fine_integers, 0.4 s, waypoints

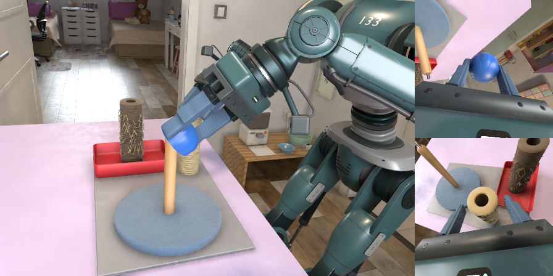R 483 -71 179, 69 32 -65, 42 -91 -1, 78. L 616 287 283, 72 -17 -67, 64 55 54, 53. Base. Camera 734 688 466, -33 -85 -41, -94 33 8
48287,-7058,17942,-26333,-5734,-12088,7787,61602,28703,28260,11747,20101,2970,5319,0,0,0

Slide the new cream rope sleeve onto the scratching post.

50365,-5953,14449,-26329,-5724,-12098,7387,61597,28700,28284,11746,20095,2969,4531,3,0,0
